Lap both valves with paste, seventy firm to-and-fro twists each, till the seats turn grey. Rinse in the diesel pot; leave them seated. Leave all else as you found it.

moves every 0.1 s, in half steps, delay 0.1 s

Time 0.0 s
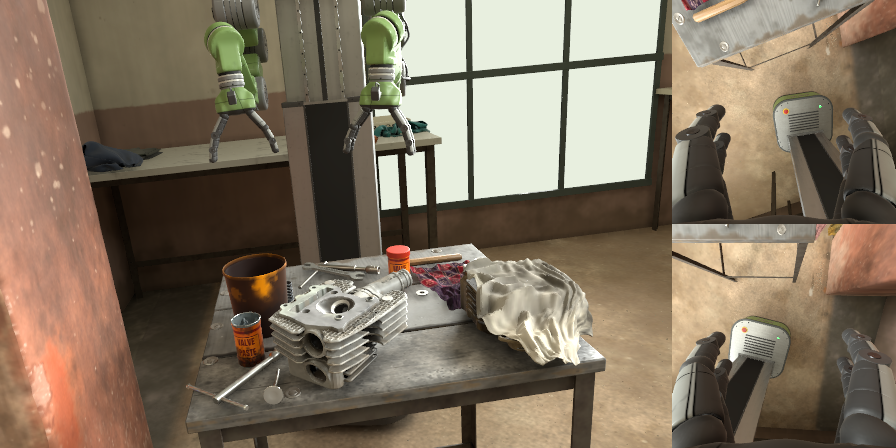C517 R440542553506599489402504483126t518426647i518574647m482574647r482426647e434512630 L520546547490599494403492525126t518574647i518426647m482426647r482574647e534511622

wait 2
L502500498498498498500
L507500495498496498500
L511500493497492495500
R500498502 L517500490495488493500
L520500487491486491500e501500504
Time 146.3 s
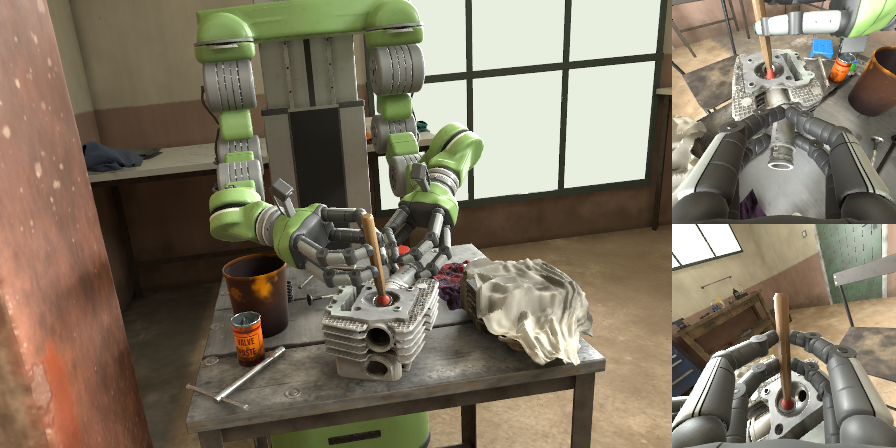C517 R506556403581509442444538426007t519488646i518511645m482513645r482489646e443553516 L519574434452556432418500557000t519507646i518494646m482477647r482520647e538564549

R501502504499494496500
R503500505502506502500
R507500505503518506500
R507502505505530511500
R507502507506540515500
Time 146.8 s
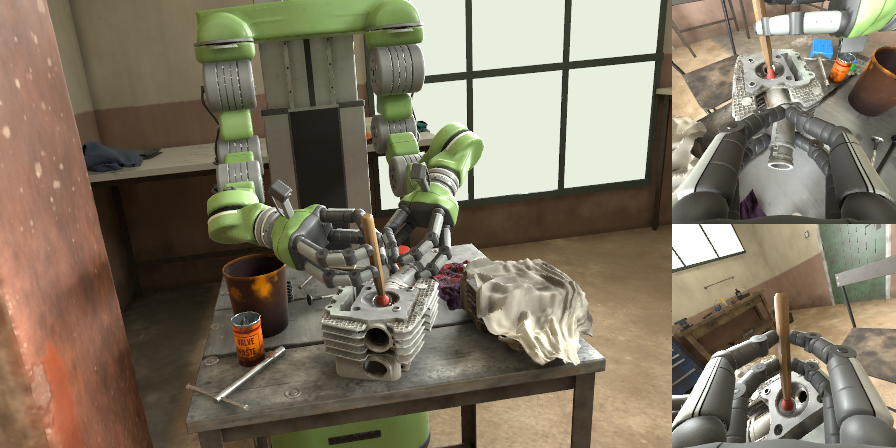C517 R506556403579510439440537429007t519488646i518511645m482513645r482489646e443554516 L519574434452556432418500558000t519507646i518494646m482477647r482520647e538564549

R509502507506546517500
R511502506506548517500
R512502504506546517500
R512502504506542515500
R512504504506544517500
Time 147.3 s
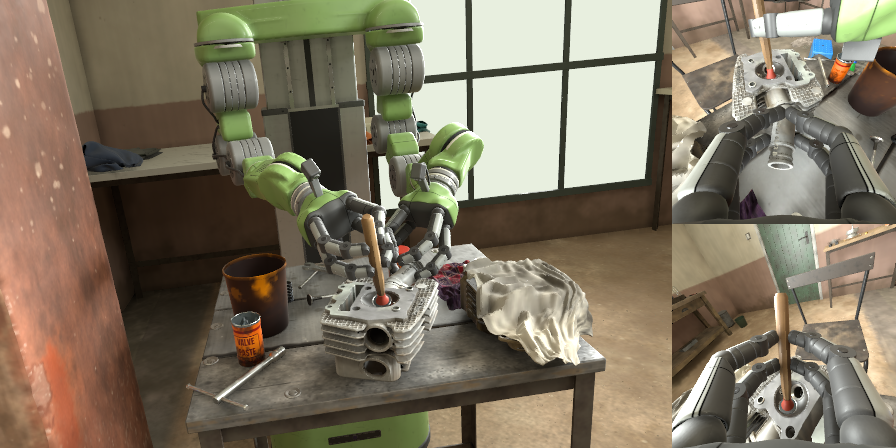C517 R507556403546524414412528461007t519488646i518511645m482513645r482490646e448544527 L519573434452556432418500558000t519507646i518494646m482477647r482520647e538564549

R510504501505550519500
R508502501504550517500
R506502501502544512500
R504502501501532508500
R504502503501518504500
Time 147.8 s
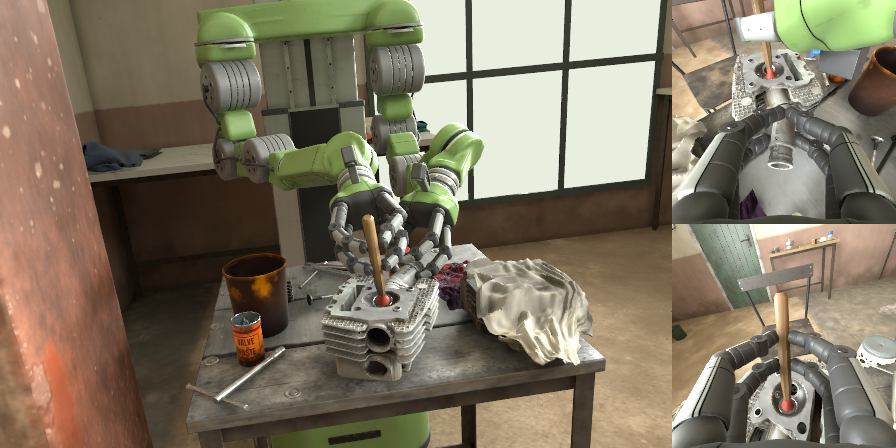C517 R507556403505532405401514499007t519488646i518511645m482513645r482490646e459543525 L519574434452556432418500558000t519507646i518494646m482477647r482520647e538564549

R502502502500506500500
R500502502499494496500
R498504502497480492500
R498504502496468487500i500463475r500530482
R496506501495458481500
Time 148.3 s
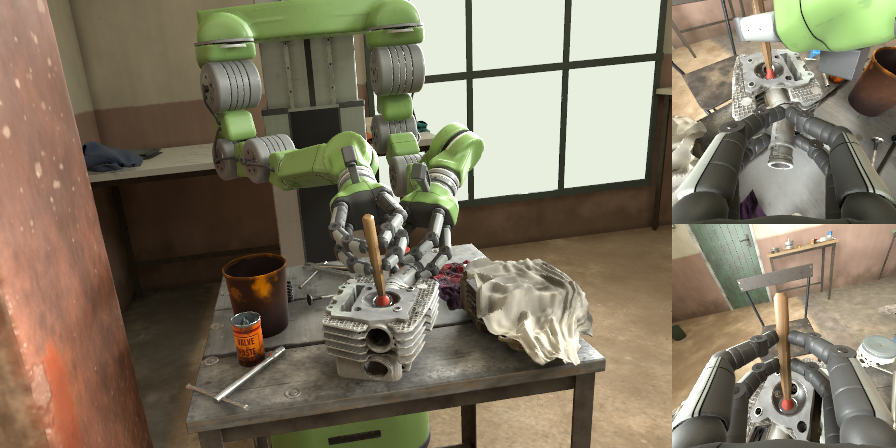C517 R507556403511531406401516493007t519488646i518511645m482513645r482489646e459543525 L519574434452556432418500558000t519507646i518494646m482477647r482520647e538564549

R496506501495452479500
R494506501495454479500
R494506501495458481500
R494506499495458481500
R496506499495452479500
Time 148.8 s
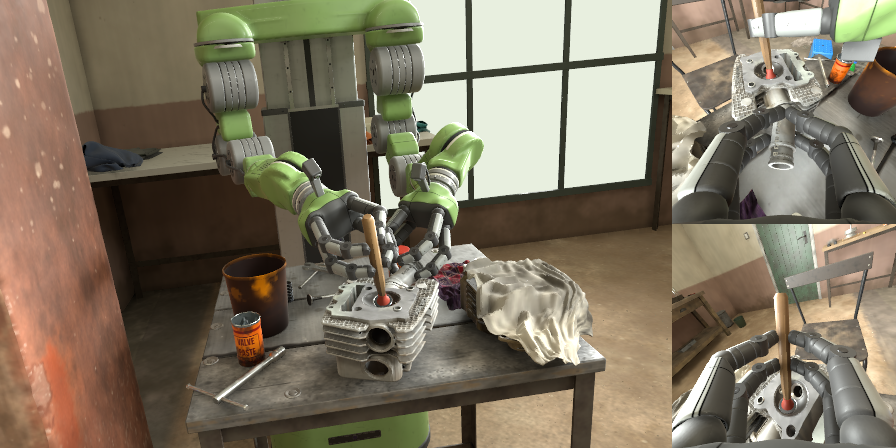C517 R507556403552522417416530455007t519488646i518511645m482513645r482489646e448543527 L519574434452556432418500558000t519507646i518494646m482477647r482520647e538564549

R496506501493448479500
R498504502493454481500
R498504500494462483500
R500502502496472487500
R500502502497484494500
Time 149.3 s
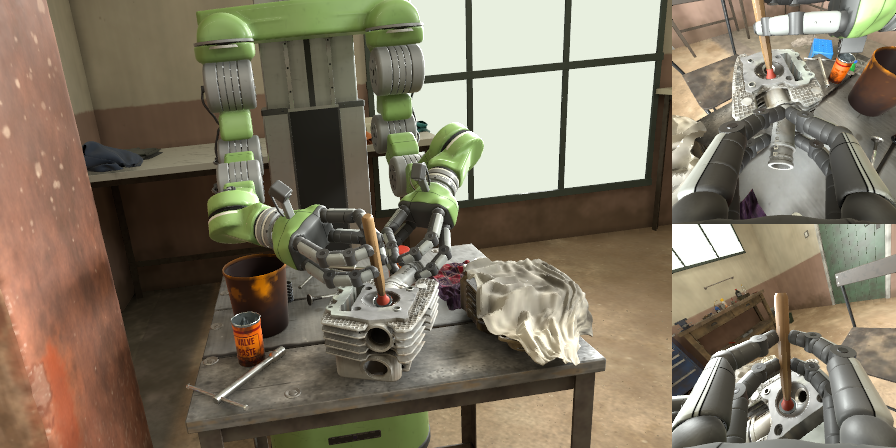C517 R506556403582508443445538426007t519488646i518511645m482513645r482489646e443553516 L519574434452556432418500558000t519507646i518494646m482477647r482520647e538564549

R501502504500498498500t499526484m501464478
R503500505502510502500
R507500505503522508500
R507502505504532513500
R509502507506542515500
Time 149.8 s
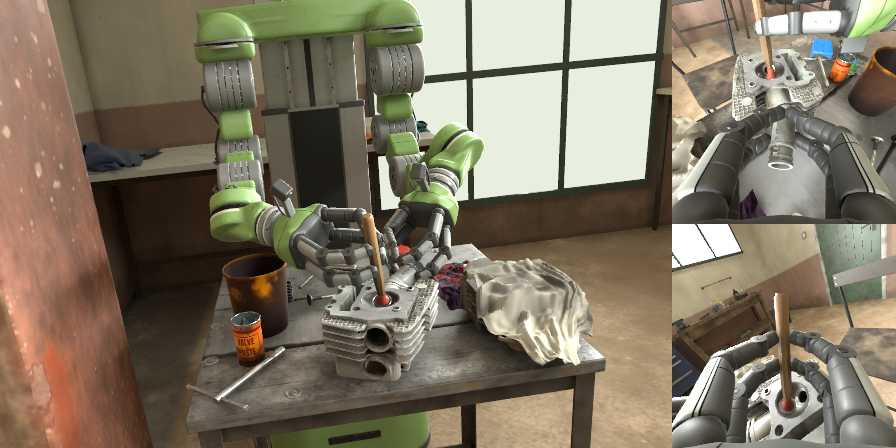C517 R506556403577511438439537430007t518488646i518511645m482513645r482490645e443554516 L519574434452556432418500558000t519507646i518494646m482477647r482520647e538564549

R509502505508548517500
R509502505505548519500
R511502506506546517500
R512504504506546517500
R512504502505550519500
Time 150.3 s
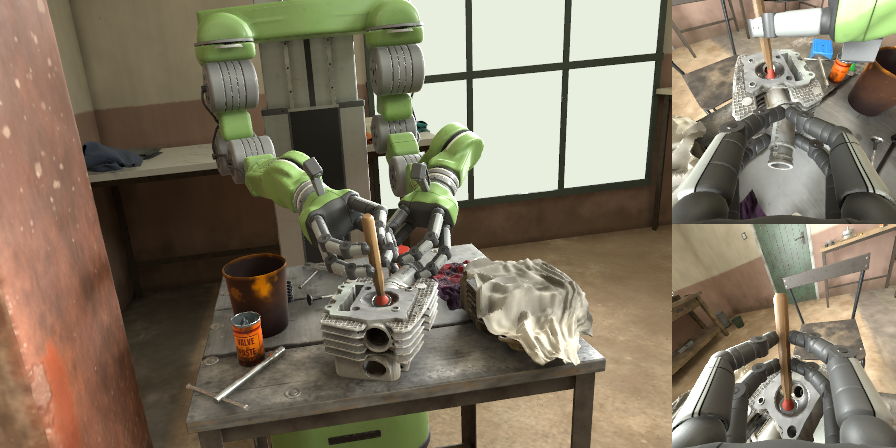C517 R507556403543525413411527463007t518488645i518511645m482513645r482490645e448543528 L519573434452556432418500558000t519507646i518494646m482477647r482520647e538564549

R510504501505552519500
R506502501504548515500
R506502503502538512500
R504502503501526508500
R502502500499516504500
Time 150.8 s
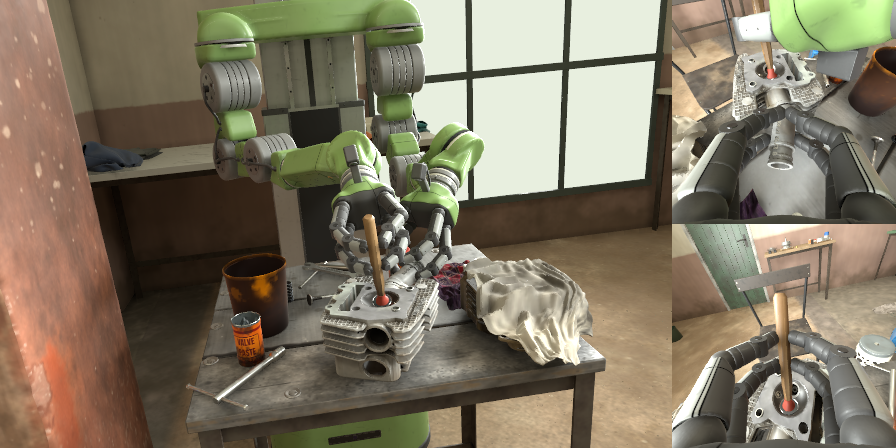C517 R507556403506532405401514499007t518488645i518511645m482513645r482490645e459542525 L519574434452556432418500558000t519507646i518494646m482477647r482520647e538564549

hold
R502502502
hold
hold
hold
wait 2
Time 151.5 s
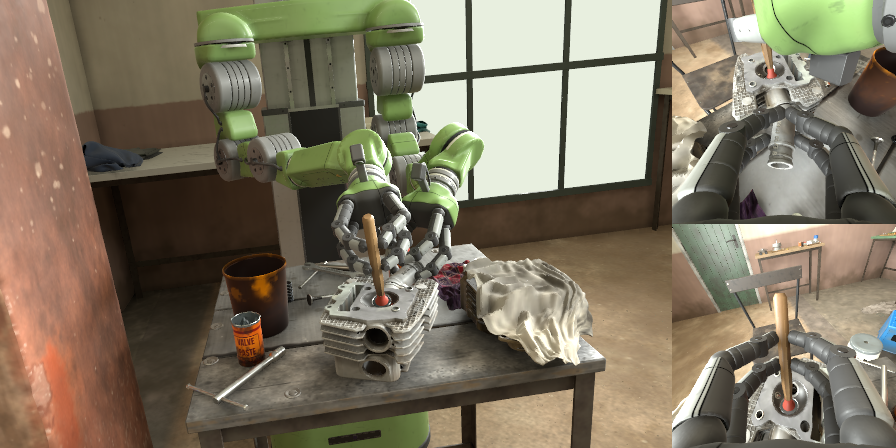C517 R507556403499532405401512505007t518488645i518511645m482513645r482490645e462542524 L519574434452556432418500558000t519507646i518494646m482477647r482520647e538564549

hold
hold
hold
hold
hold
hold
R502502500500500498500
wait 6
Rt501526485r500529484
hold
hold
hold
R502504502499494496500
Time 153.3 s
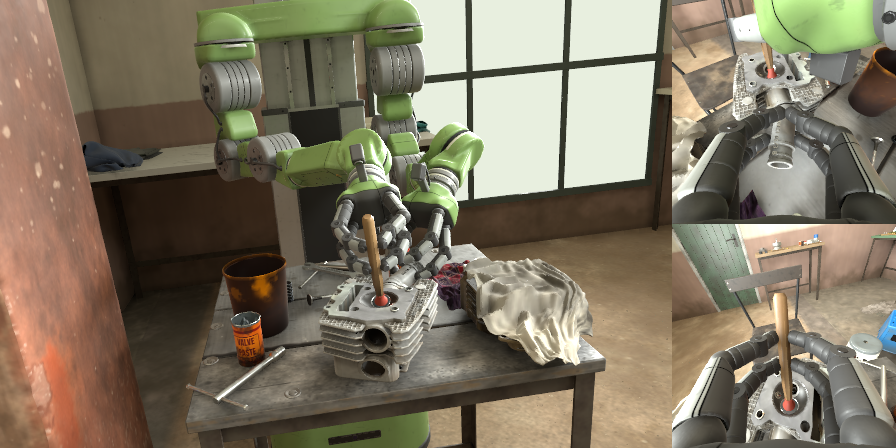C517 R507556403499532405401512505007t519488645i518511645m482513645r482490645e462542523 L519574434452556432418500558000t519507646i518494646m482477647r482520647e538564549

R500504502497488494500
R500504502497478490500
R500504502496468485500
R496506501497460481500
R495506503495454481500
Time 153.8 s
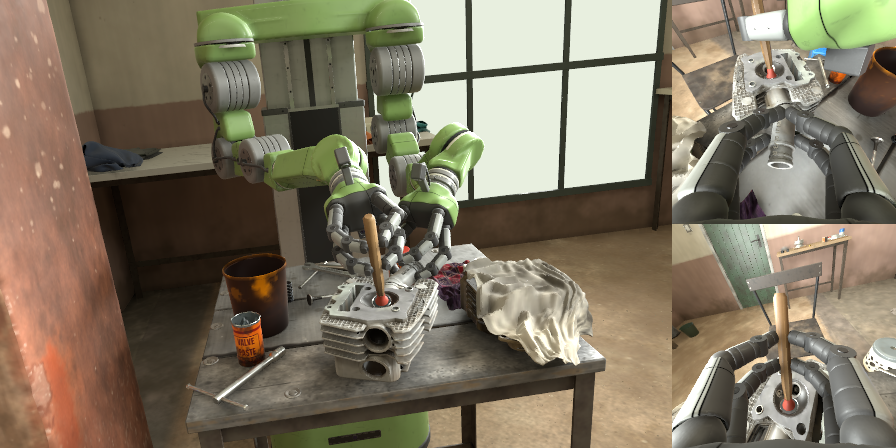C517 R507556403515530406402517490007t519488645i518511645m482513645r482490645e456543526 L519574434452556432418500558000t519507646i518494646m482477647r482520647e538564549

R496506501495456481500
R494506499495460481500
R496506499495462481500m500463476
R496506499495456481500
R498506500495450479500
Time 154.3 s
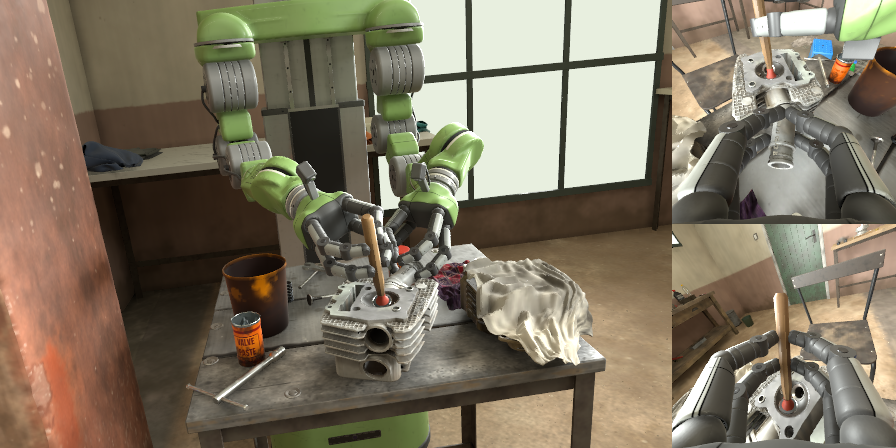C517 R507556403557520421420532450007t519488645i518511645m482513645r482490645e447546526 L519574434452556432418500558000t519507646i518494646m482477647r482520647e538564549

R498504500493452481500
R500504500492460483500
R500502502496470485500
R502502502497480492500m500464478r500530483
R504502503498494498500
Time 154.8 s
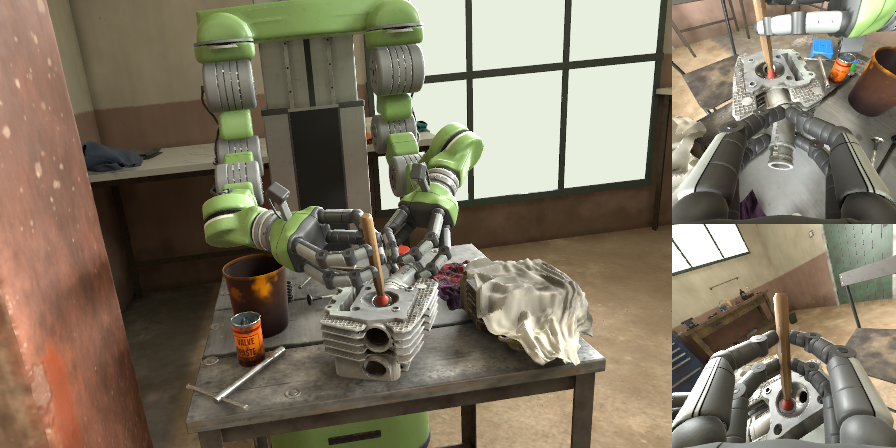C517 R506556403583507445447539424007t519488645i518511645m482513645r482490645e443554514 L519574434452556432418500558000t519507646i518494646m482477647r482520647e538564549

R503502505502506500500
R505500507503518506500
R507500507505530511500
R509502505506540515500
R511502506506546517500
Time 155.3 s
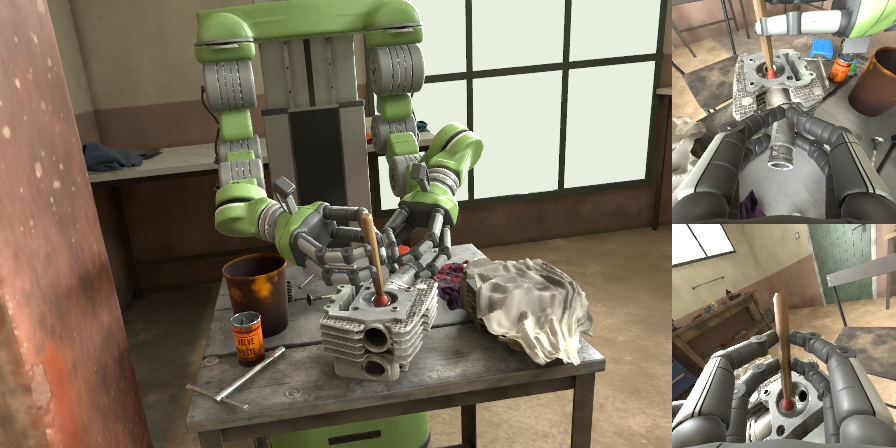C517 R506556403574513434434536434007t519488645i518511645m482513645r482490645e444553518 L519574434452556432418500558000t519507646i518494646m482477647r482520647e538564549

R511502506506546517500
R511502506506546517500
R511502506506546517500
R512504504506546517500
R510504501505552519500
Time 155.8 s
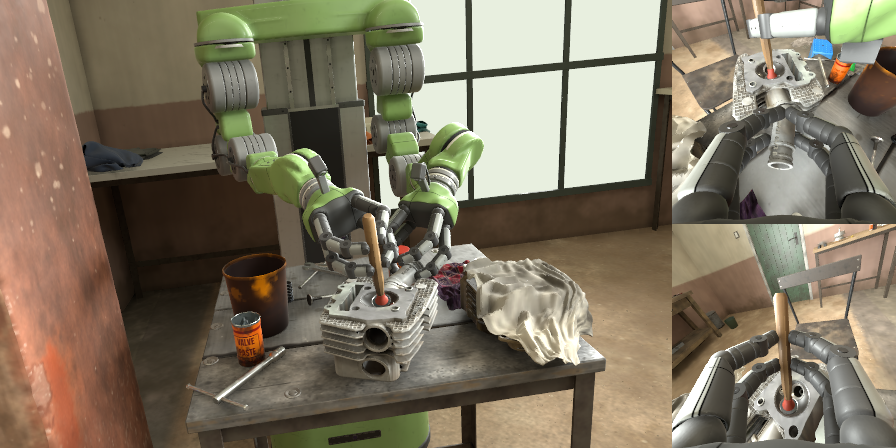C517 R507556403542525413410527464007t519488645i518511645m482513645r482490645e449542528 L519573434452556432418500558000t519507646i518494646m482477647r482520647e538564549

R510502501504550517500
R508502499502542512500
R506502499503530508500
R506502501501518504500
R502504502500504500500
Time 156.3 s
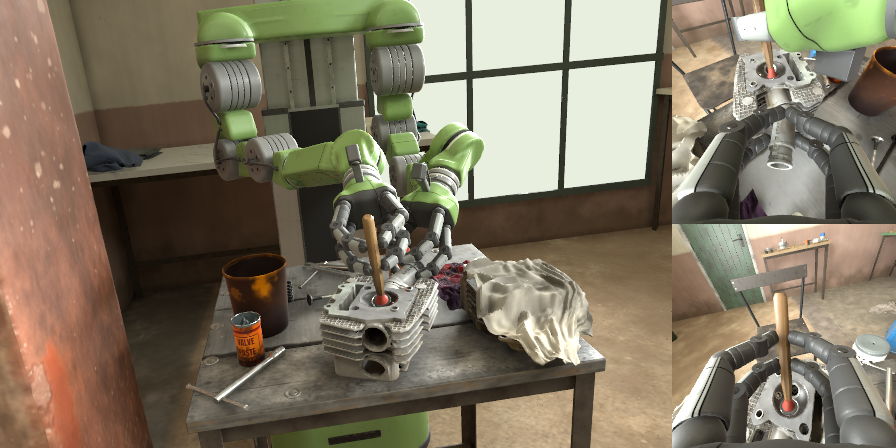C517 R507556403502532405401513503007t519488645i518511645m482513645r482490645e460542524 L520574434452556432418500558000t519507646i518494646m482477647r482520647e538564549

R500504502499492496500
R498504502497480490500
R498504502496468485500
R495506503495458481500
R495506503493452479500
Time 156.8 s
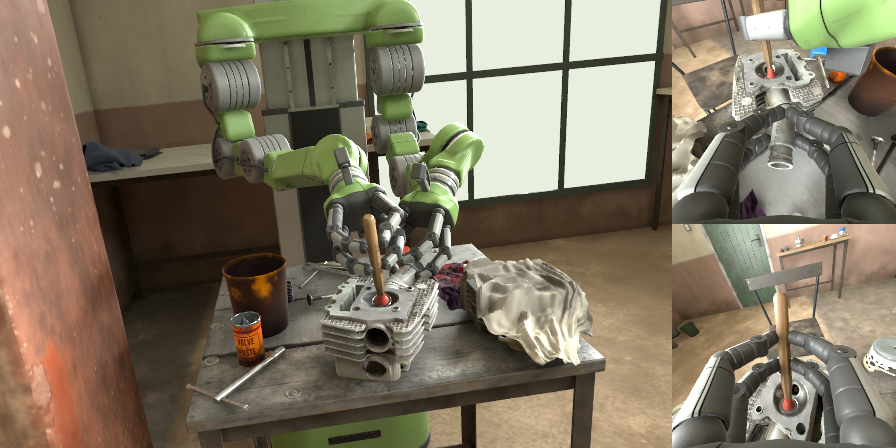C517 R507556403516531406402518489007t519488645i518511645m482513645r482490645e456543526 L519574434452556432418500558000t519507646i518494646m482477647r482520647e538564549

R496506501493452479500
R494506499495456481500
R494506499495454481500
R496506499493450479500t499526485m500463477
R498506500493450479500
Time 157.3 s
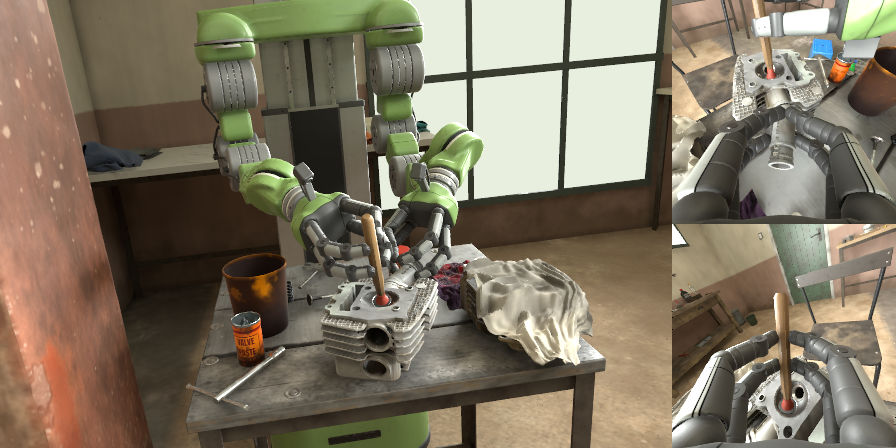C517 R506556403557521420419531450007t519488645i518511645m482513645r482490645e447547526 L519573434452556432418500558000t519507646i518494646m482477647r482520647e538564549

R498504500495454481500
R500504500494462483500
R502504500496474487500
Re495548475
R506502503500500500500
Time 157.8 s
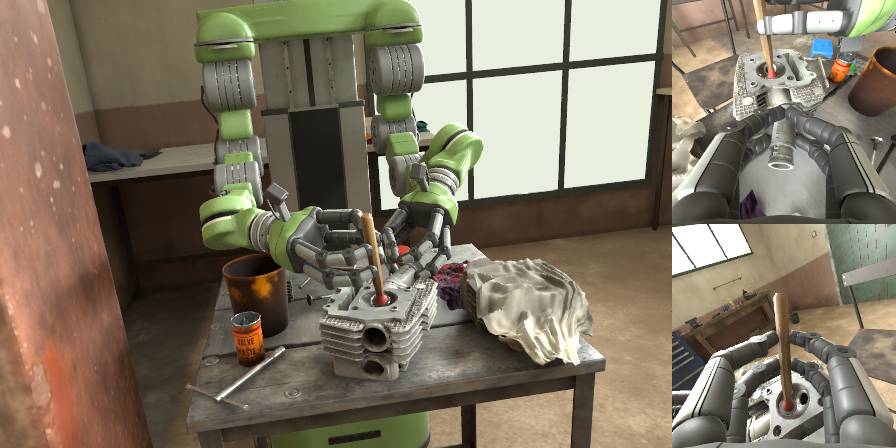C517 R506556403584506446448539424007t518488645i518511645m482513645r482490645e443554514 L519574434452556432418500558000t519507646i518494646m482478647r482520647e538564549

R507502505501512504500
R507502505503524508500
R509502505504534513500
R511504506506542517500
R511504506506548517500
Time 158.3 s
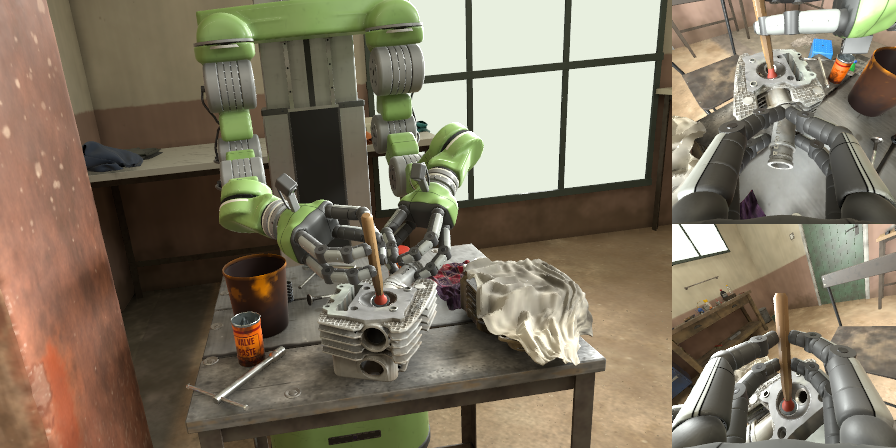C517 R506556403571514431431535437007t518488645i518511645m482513645r482490645e444553520 L519573434452556432418500558000t519507646i518494646m482477647r482520647e538564549

R511504506506548517500
R511504506506544517500
R514504504506544517500
R512504502505550519500
R510504499504552517500
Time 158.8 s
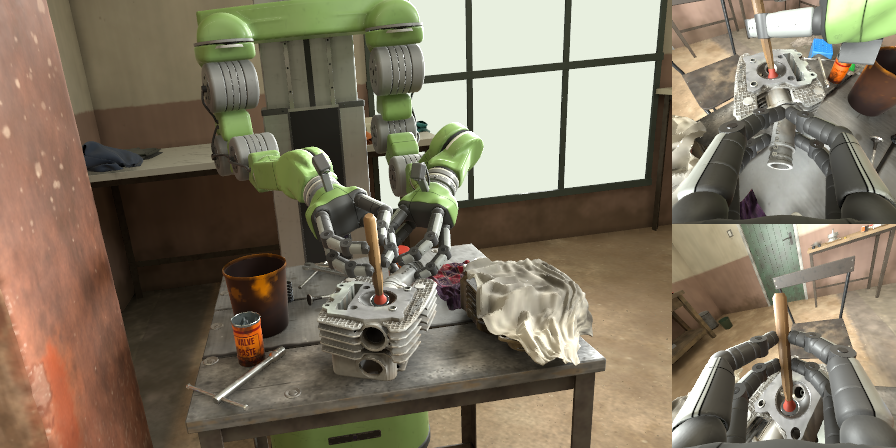C517 R507556403534528410407523472007t518488645i518511645m482513645r482490645e450541528 L519573434452556432418500558000t519507646i518494646m482477647r482520647e538564549

R508504499502546514500
R508502501503536510500
R506502501501524506500
R504502501500514502500
hold
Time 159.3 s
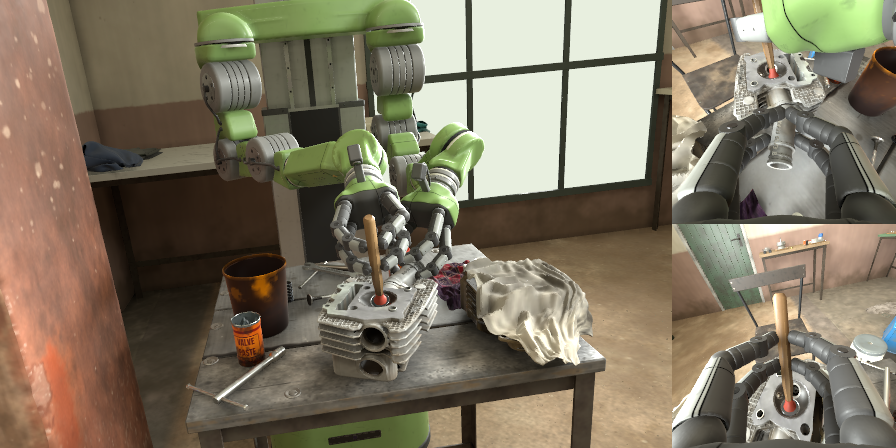C517 R507556403501532405401512503007t518488645i518511645m482513645r482490645e461542524 L519574434452556432418500558000t519507646i518494646m482477647r482520647e538564549

hold
Re509558491
Re509558491
Re509558491
hold
hold
hold
Rr500529485
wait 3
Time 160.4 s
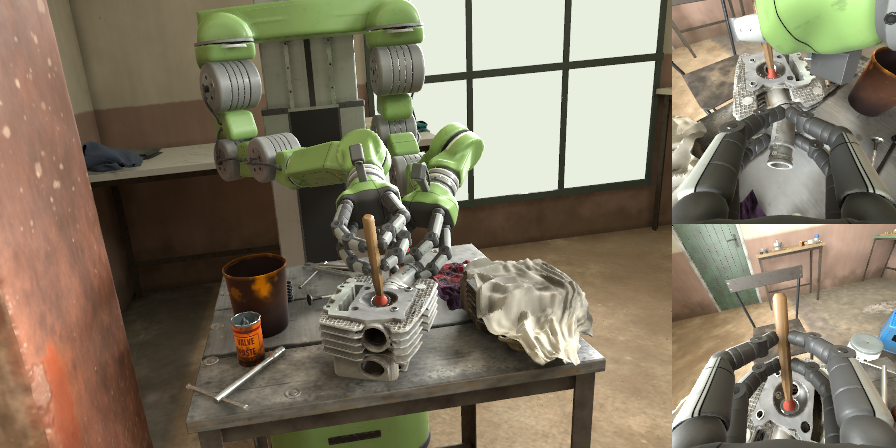C517 R507556403499532405401512505007t518488645i518511645m482513645r482490645e462542524 L519574434452556432418500558000t519507646i518494646m482477647r482520647e538564549

hold
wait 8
R502504500499496496500
R500504502499490494500
R498504502497478490500
R498506502496468485500
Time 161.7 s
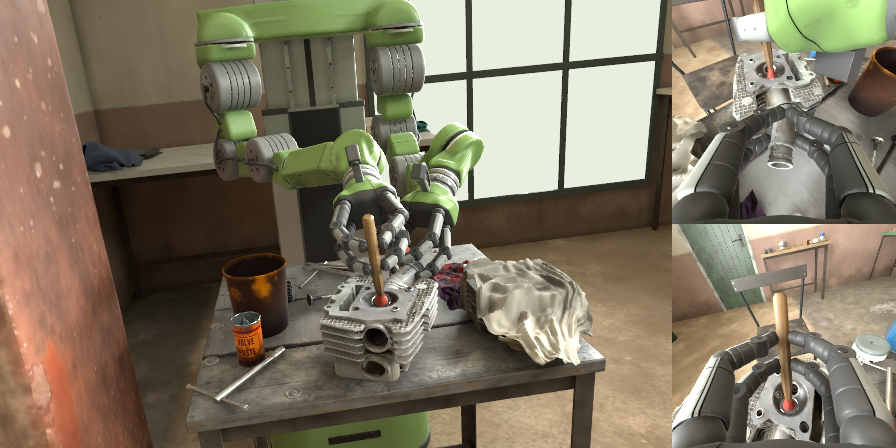C517 R507556403505532405401514499007t518488645i518511645m482513645r482490645e460542524 L519574434452556432418500558000t519507646i518494646m482477647r482520647e538564549

R496506501494460483500
R496506501495454481500
R496506501495456481500
R494508499494460483500t501526485r499529483
R496506499494460483500
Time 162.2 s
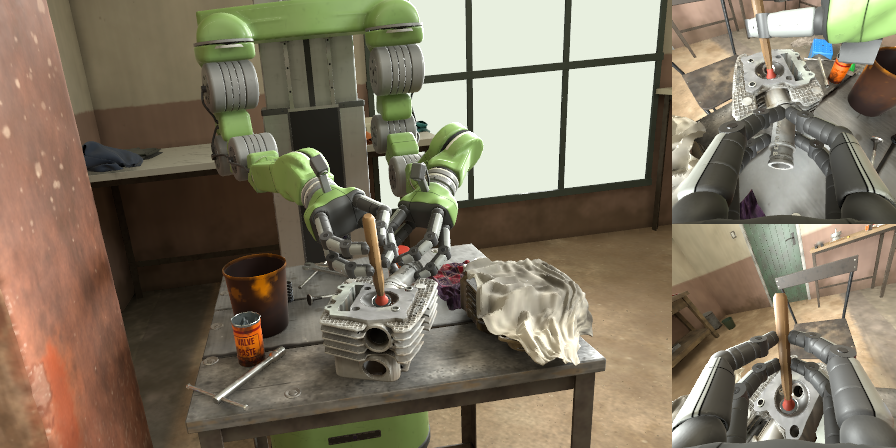C517 R507556403544525414411527463007t518488645i518511645m482513645r482490646e450541528 L519574434452556432418500558000t519507646i518494646m482477647r482520647e538564549

R498506500495456481500
R498506500493450479500
R498506500493452481500
R500504500494458483500
R502504500496470487500
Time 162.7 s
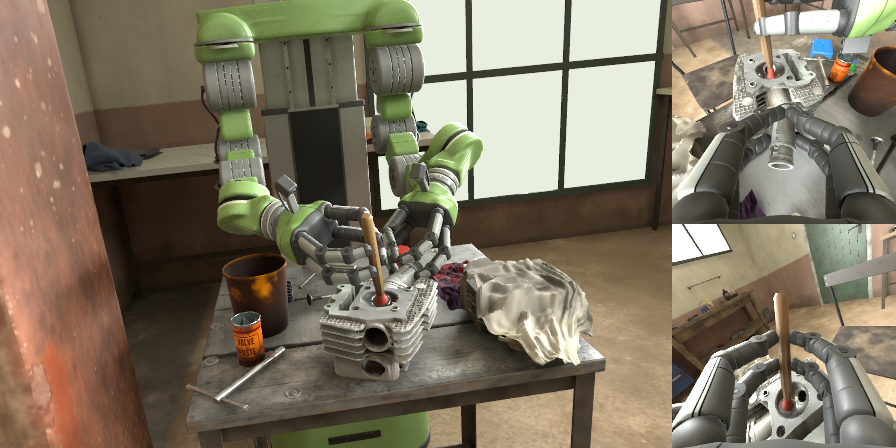C517 R506556403577511438439537430007t519488645i518511645m482513645r482490645e444553519 L519574434452556432418500558000t519507646i518494646m482478647r482520647e538564549

R502502502497482492500
R503502505499494496500
R505502505502504500500
R507502505503518506500
R509502505505530511500
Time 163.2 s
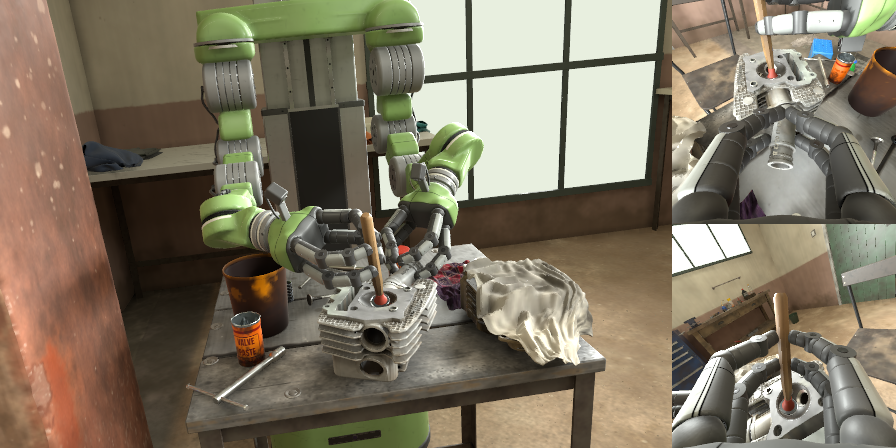C517 R506556403583507445447539424007t519488645i518511645m482513645r482490645e443554514 L519574434452556432418500558000t519507646i518494646m482478647r482520647e538564549

R511502506506540515500
R511504506506546517500
R511504506506548517500
R512504504506546517500
R514504504504544517500
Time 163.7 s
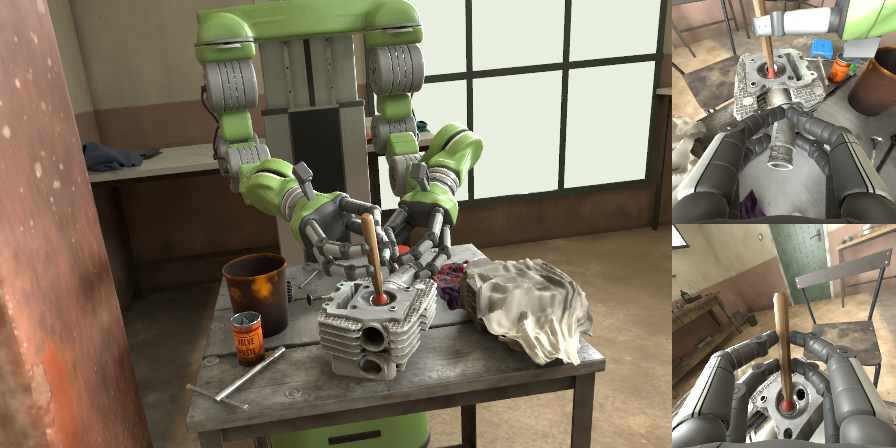C517 R506556403553522418417531454007t519488645i518511645m482513645r482490645e447547526 L519573434452556432418500558000t519507646i518494646m482477647r482520647e538564549

R514506504506548517500
R510506499505552519500
R508506499504550517500
R508504499502542512500
R506502501503530508500
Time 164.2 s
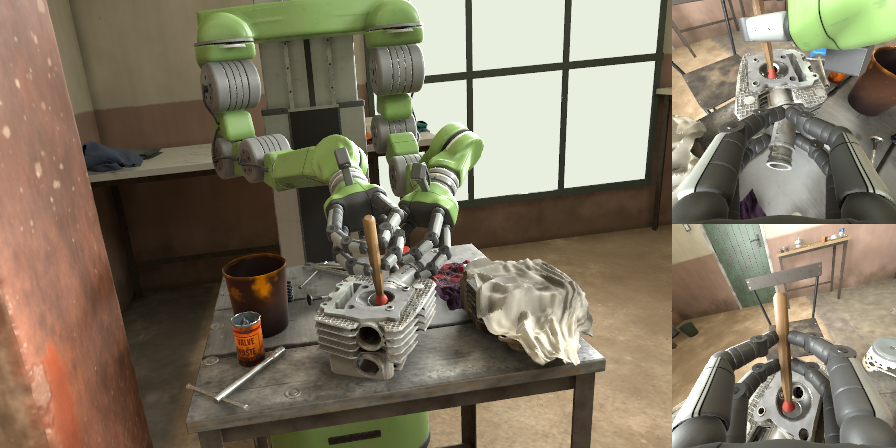C517 R507556403511531406401516493007t519488645i518511645m482513645r482490645e456543526 L519574434452556432418500558000t519507646i518494646m482477647r482520647e538564549

R504502503501518504500
R502502502500504500500
R500502502499492496500
R498504502497480490500
R498504502496468485500
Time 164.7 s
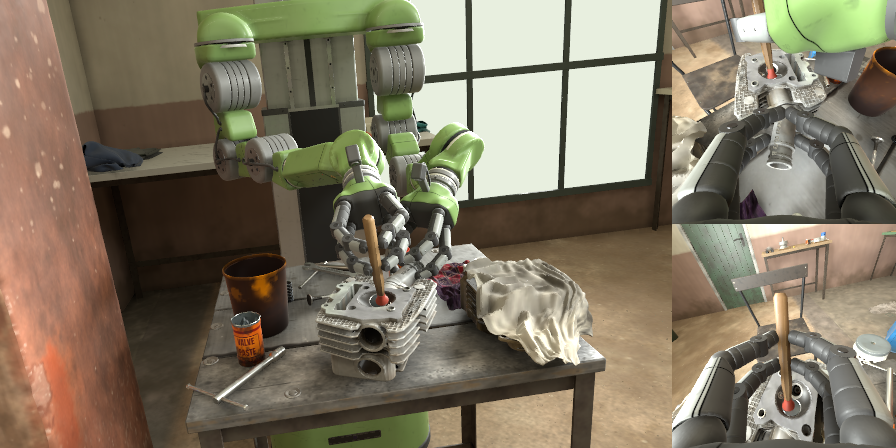C517 R507556403506532405401514499007t519488645i518511645m482513645r482490645e460543524 L519574434452556432418500558000t519507646i518494646m482477647r482520647e538564549

R495504503495458481500
R495506503493452479500
R494506501493452479500
R494506499495456481500
R494506499495454479500
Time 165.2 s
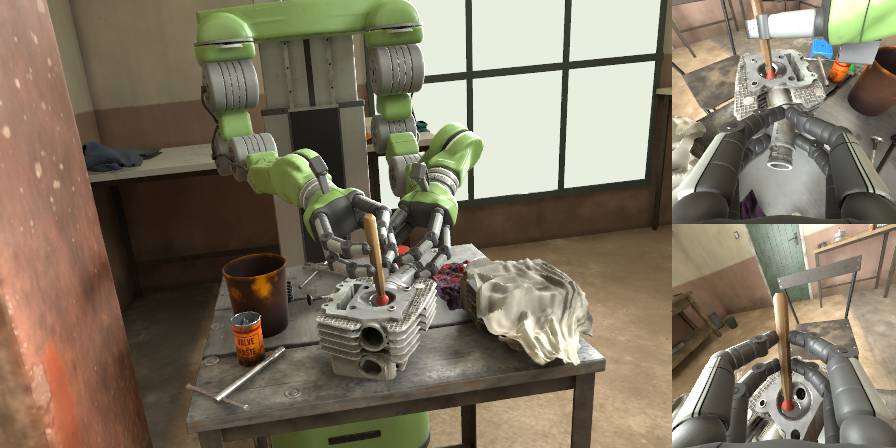C517 R507556403546524414412528461007t519488645i518511645m482513645r482490645e449542528 L519573434452556432418500558000t519507646i518494646m482477647r482520647e538564549

R496506499493450477500
R496506499493450479500
R496504499493456481500
R498504502494464485500
R500502502495474489500
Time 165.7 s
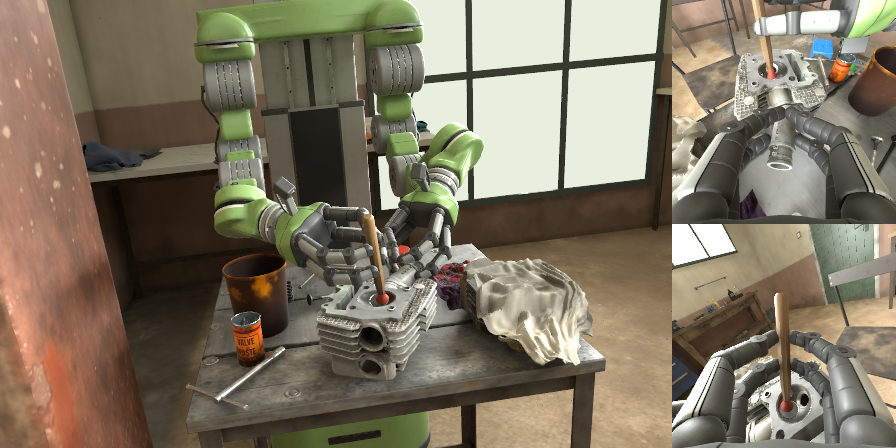C517 R506556403579509440441538428007t519488645i518511645m482512645r482489645e444553518 L519574434452556432418500558000t519507646i518494646m482477647r482520647e538564549

hold
R502502502500500500500
R503502505501512504500
R505502505503524508500
R507502505504534513500
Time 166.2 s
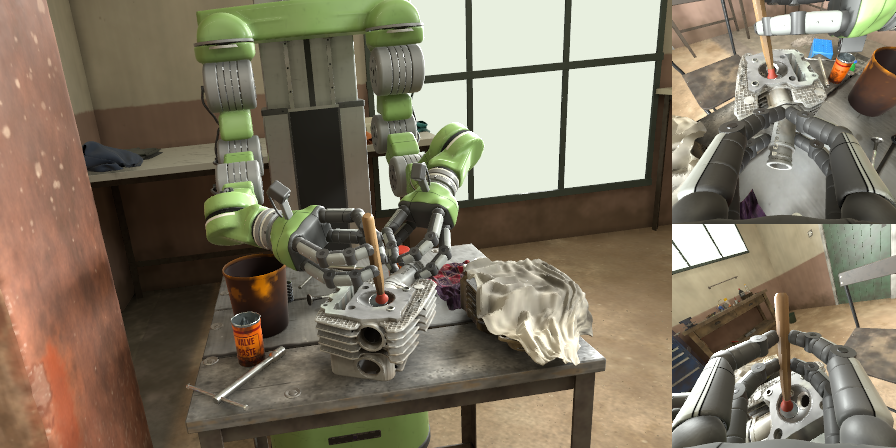C517 R506556403581509441443538427007t519488645i518511645m482512645r482489645e443553515 L519574434452556432418500558000t519507646i518494646m482477647r482520647e538564549

R507502505506544515500
R509502505506548517500
R509502505506548517500
R511502506504546517500
R511502506504544517500
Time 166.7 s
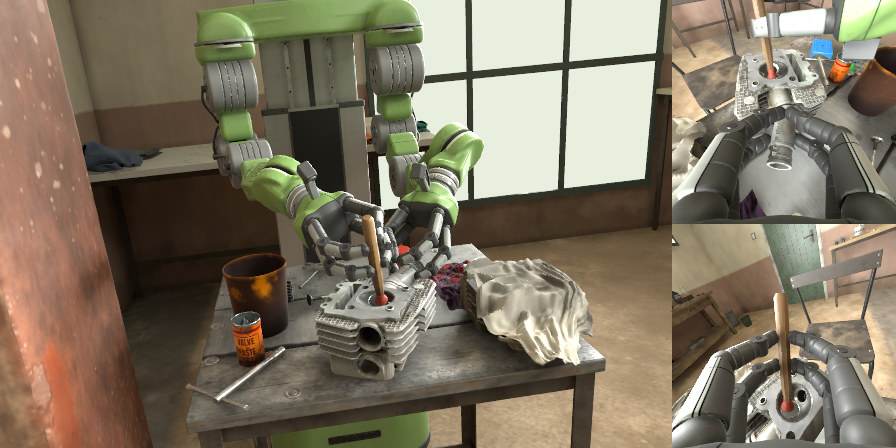C517 R507556403549523416414529458007t519488645i518511645m482513645r482490645e447545527 L519573434452556432418500558000t519507646i518494646m482477647r482520647e538564549

R512502504505550519500
R510502501506552517500
R508502501504546515500
R508502501503536510500
R508502501501524506500
